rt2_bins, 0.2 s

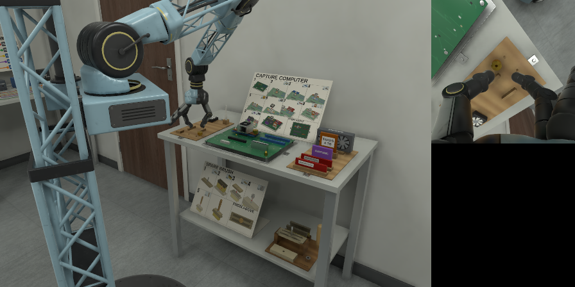R 478 510 59, -4 2 -100, -94 33 4, 33, tips 0 -29 176, 30 125 157, 0 27 178, -30 125 157. Base. Camera -48 -911 570, 37 85 -38, 91 -41 -2

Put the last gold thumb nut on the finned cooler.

0 133 121 128 128 129 98 200 128 128 128 128 128 128 128 128 128 128 128 128 128 128 128
